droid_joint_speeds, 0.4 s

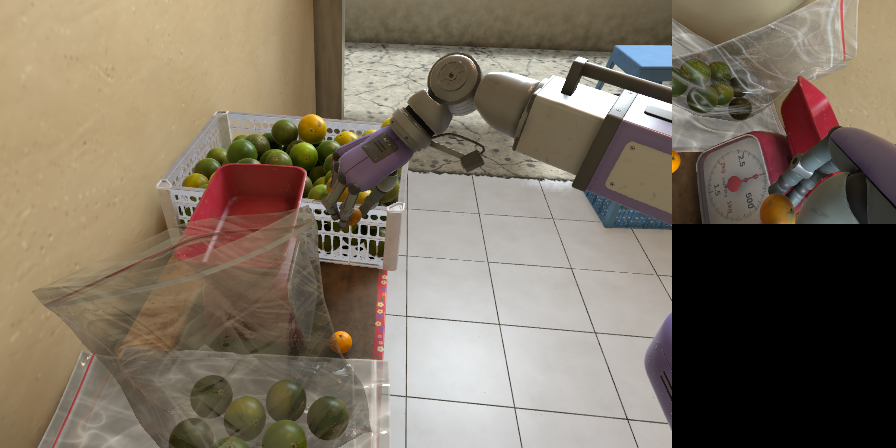R joints -60 96 60 38 -67 -82, 261 600 188, 15 29 -95, -66 74 12, 25, tips 15 26 122, 24 66 123, 6 67 123, -8 30 70, -17 31 62. Torso joints 446. Camera -317 555 627, 78 9 -62, 12 -99 0

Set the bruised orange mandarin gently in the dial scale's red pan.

[-0.11, 0.21, 0.190, 0.07, -0.39, -0.25, 0.88, 0.000, 0.000, 0.000, 0.000, 0.000, 0.000, 0.000, 0.000, 0.000, 0.000, 0.000, -0.002, 0.000, 0.000, 0.000, 0.000]
